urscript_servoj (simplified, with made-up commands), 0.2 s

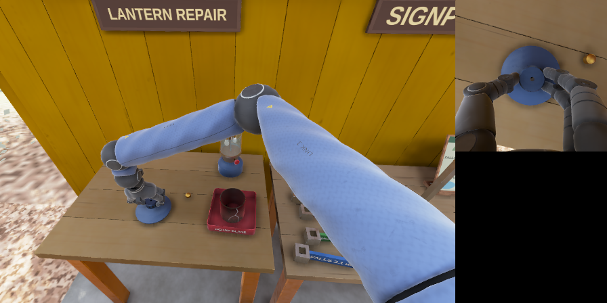R joints 90 -18 -112 82 -68 -17 -93, 672 390 71, 34 8 -94, 22 -97 0, 41, tips 0 -32 176, 15 32 178, -15 31 178. Torso joints 736. Camera 143 8 803, 77 6 -63, 8 -100 0
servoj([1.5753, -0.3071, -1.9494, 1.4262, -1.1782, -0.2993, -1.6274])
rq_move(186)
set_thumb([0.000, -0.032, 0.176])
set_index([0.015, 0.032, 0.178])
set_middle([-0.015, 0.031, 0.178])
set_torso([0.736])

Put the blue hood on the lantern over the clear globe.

servoj([1.6145, -0.2979, -1.9138, 1.4549, -1.2117, -0.2753, -1.6098])
rq_move(211)
set_thumb([0.000, -0.013, 0.170])
set_index([0.015, 0.016, 0.174])
set_middle([-0.015, 0.016, 0.174])
